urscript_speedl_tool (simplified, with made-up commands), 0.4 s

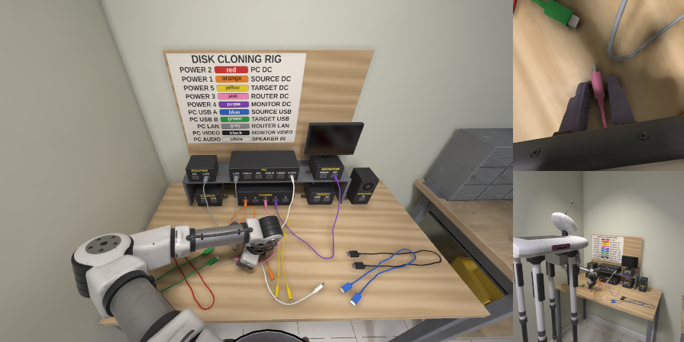R -54 657 342, -40 91 10, 24 0 97, 23. Base. Camera 672, 0 61 79, 100 0 0

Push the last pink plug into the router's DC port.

speedl(in_tool([0.000, 0.000, 0.000, 0.00, 0.00, 0.00]), a=5)
rq_move(255)
set_base([0.000, 0.000, 0.000])
